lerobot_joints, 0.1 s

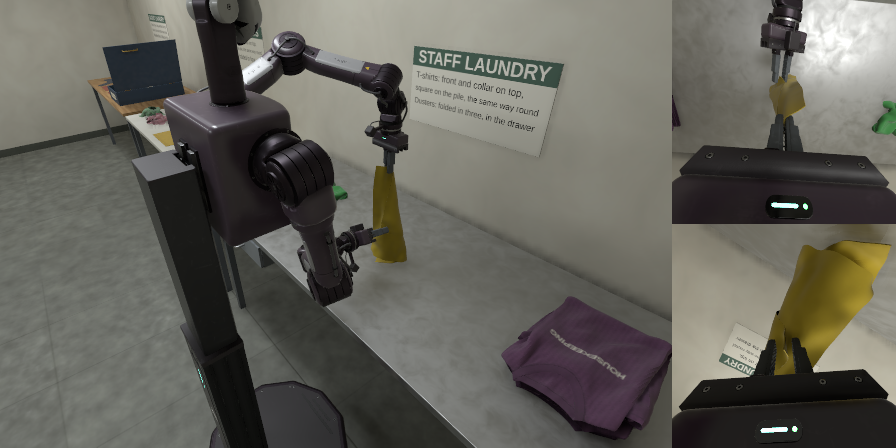R joints 10 2 -72 68 71 -9 -12, 513 13 970, 99 -6 -10, -1 82 -57, 22. L joints 116 6 -119 75 -71 32 158, 547 28 1185, 0 0 -100, 1 100 0, 2. Torso joints 902. Base. Camera -244 -774 1693, 49 69 -54, 80 -60 -4
{"right_j1.pos": 9.9, "right_j2.pos": 1.8, "right_j3.pos": -72.3, "right_j4.pos": 67.8, "right_j5.pos": 70.7, "right_j6.pos": -8.9, "right_j7.pos": -12.0, "right_grip.pos": 20, "left_j1.pos": 116.3, "left_j2.pos": 5.9, "left_j3.pos": -119.3, "left_j4.pos": 75.4, "left_j5.pos": -71.1, "left_j6.pos": 31.7, "left_j7.pos": 157.5, "left_grip.pos": 2, "t1.pos": 902.0, "forward.pos": 0.0, "left.pos": 0.0, "turn_left.pos": 0.0}

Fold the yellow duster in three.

{"right_j1.pos": 9.9, "right_j2.pos": 1.8, "right_j3.pos": -72.3, "right_j4.pos": 67.8, "right_j5.pos": 70.8, "right_j6.pos": -8.9, "right_j7.pos": -12.0, "right_grip.pos": 18, "left_j1.pos": 116.3, "left_j2.pos": 5.9, "left_j3.pos": -119.2, "left_j4.pos": 75.4, "left_j5.pos": -71.1, "left_j6.pos": 31.7, "left_j7.pos": 157.6, "left_grip.pos": 4, "t1.pos": 902.0, "forward.pos": 0.0, "left.pos": 0.1, "turn_left.pos": 0.0}
